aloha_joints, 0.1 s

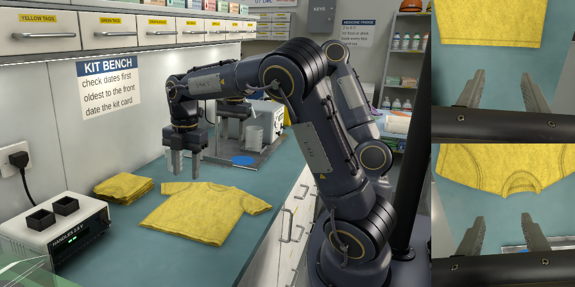R joints -2 30 21 79 -29 82 -64, 503 -154 211, 0 0 -100, 100 3 0, 47. L joints -16 26 -2 83 -19 77 -69, 492 168 207, 0 0 -100, -100 -3 0, 47. Torso joints 528. Base. Camera 58 833 567, 44 -84 -33, -89 -46 1
[-0.271, 0.451, -0.027, 1.441, -0.335, 1.350, -1.206, 0.43, -0.032, 0.518, 0.370, 1.376, -0.509, 1.437, -1.121, 0.43, 0.528, 0.000, 0.000, 0.000]

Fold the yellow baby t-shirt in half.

[-0.252, 0.540, -0.032, 1.369, -0.334, 1.326, -1.209, 0.43, -0.046, 0.616, 0.357, 1.285, -0.537, 1.425, -1.138, 0.41, 0.528, 0.000, 0.000, 0.000]
